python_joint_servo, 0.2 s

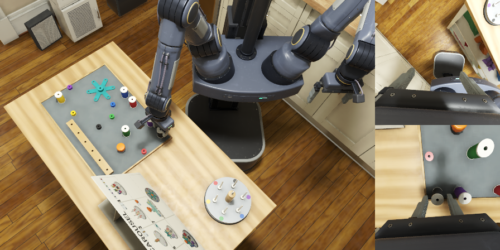R joints -1 25 -37 123 -6 26 21, 324 -363 61, 0 0 -100, -72 -69 0, 45. L joints -15 -4 2 114 -20 76 23, 319 205 294, 0 0 -100, 0 -100 0, 110. Torso joints 505. Base. Camera 874 -314 1185, -45 5 -89, 1 100 5
right.servo_j([-0.026, 0.432, -0.638, 2.154, -0.111, 0.451, 0.363])
right.gripper.move(0.045)
left.servo_j([-0.260, -0.070, 0.038, 1.996, -0.342, 1.333, 0.398])
left.gripper.move(0.110)
torso.move(0.505)
base.move(0.000, 0.000, 0.000)

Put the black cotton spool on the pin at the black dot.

right.servo_j([0.004, 0.460, -0.618, 2.156, -0.097, 0.415, 0.348])
left.servo_j([-0.260, -0.070, 0.038, 1.997, -0.342, 1.333, 0.398])
